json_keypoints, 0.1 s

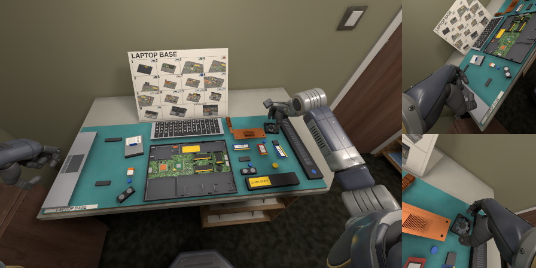R 595 -363 905, 0 0 -100, 98 -18 0, 63, tips 15 8 124, 24 86 126, 6 85 125, -10 40 66, -22 39 60. L 349 357 1041, 0 0 -100, -91 42 0, 13, tips 18 -27 107, 18 -67 108, 6 -44 74, -10 -40 66, -21 -39 60. Base. Camera 110 -7 1431, 65 -6 -76, -9 -100 0
{"right": {"points": [594.7, -363.7, 1024.8, 554.1, -356.0, 904.8, 635.3, -370.9, 904.8], "thumb": [15.2, 8.1, 124.4], "index": [23.8, 86.0, 125.6], "middle": [6.0, 85.4, 125.4], "ring": [-9.8, 40.0, 65.6], "little": [-21.7, 39.0, 59.9]}, "left": {"points": [348.2, 356.6, 1160.8, 333.8, 363.7, 1040.7, 363.5, 349.9, 1040.8], "thumb": [17.7, -27.4, 106.7], "index": [17.7, -66.8, 107.8], "middle": [6.3, -43.6, 74.1], "ring": [-10.2, -40.3, 65.9], "little": [-21.2, -39.4, 59.6]}, "base": [0.0, 0.0, 0.000]}

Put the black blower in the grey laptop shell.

{"right": {"points": [594.6, -363.3, 1021.7, 553.9, -355.6, 901.7, 635.5, -370.7, 901.7], "thumb": [15.3, 7.8, 124.4], "index": [23.8, 86.4, 125.6], "middle": [6.0, 85.6, 125.4], "ring": [-9.9, 40.1, 66.3], "little": [-21.5, 39.0, 60.0]}, "left": {"points": [348.3, 356.7, 1160.7, 333.7, 363.9, 1040.7, 363.7, 349.9, 1040.8], "middle": [6.3, -43.6, 74.2], "little": [-21.6, -39.4, 59.8]}, "base": [0.0, -0.1, 0.000]}
